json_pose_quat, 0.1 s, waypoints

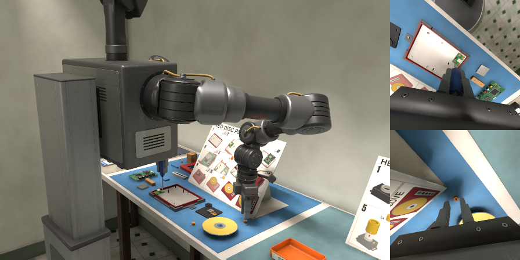R 402 -219 38, 0 0 -100, -57 -82 0, 24. L 325 156 113, 0 0 -100, -31 95 0, 19. Base. Camera -483 -906 622, 66 71 -25, 73 -68 1
{"right": {"position": [0.402, -0.219, 0.038], "rotation": [0.002, -0.955, 0.297, 0.001], "gripper": 0.024}, "left": {"position": [0.325, 0.156, 0.113], "rotation": [0.001, 0.158, -0.987, -0.002], "gripper": 0.019}, "base": [0.000, 0.000, 0.000]}

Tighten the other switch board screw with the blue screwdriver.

{"right": {"position": [0.402, -0.219, 0.037]}, "left": {"position": [0.326, 0.155, 0.113], "rotation": [-0.001, 0.515, -0.857, 0.000], "gripper": 0.000}, "base": [0.000, 0.000, 0.001]}
